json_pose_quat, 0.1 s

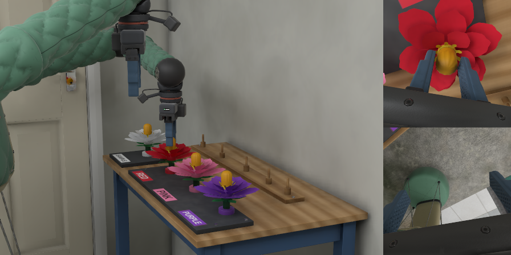R 547 -372 361, 0 0 -100, 0 -100 0, 110. L 626 161 112, 0 0 -100, 22 98 0, 33. Camera 612 -1720 565, 4 98 -21, 100 -4 -1
{"right": {"position": [0.547, -0.372, 0.361], "rotation": [0.000, 1.000, 0.000, -0.001], "gripper": 0.110}, "left": {"position": [0.626, 0.161, 0.112], "rotation": [0.002, -0.109, -0.994, 0.000], "gripper": 0.033}}

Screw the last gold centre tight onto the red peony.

{"right": {"position": [0.547, -0.372, 0.362], "rotation": [0.001, 1.000, 0.000, -0.001]}, "left": {"position": [0.627, 0.161, 0.114], "rotation": [0.003, 0.139, -0.990, 0.000], "gripper": 0.041}}
